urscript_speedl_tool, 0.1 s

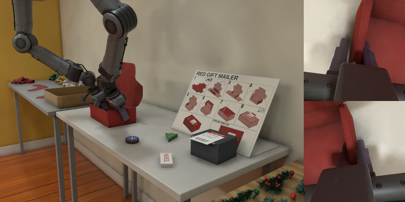R -133 353 1277, 37 90 24, 54 0 -84, 13. L -258 369 1463, 35 91 23, 55 0 -84, 26. Base. Camera 392, 0 21 98, 100 0 0

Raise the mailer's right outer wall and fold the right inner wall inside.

speedl(in_tool([0.000, 0.000, 0.000, 0.00, 0.00, 0.00]), a=5) # right
rq_move(230) # right
speedl(in_tool([0.000, 0.000, 0.000, 0.00, 0.00, 0.00]), a=5) # left
rq_move(186) # left
set_base([0.000, 0.000, 0.00])
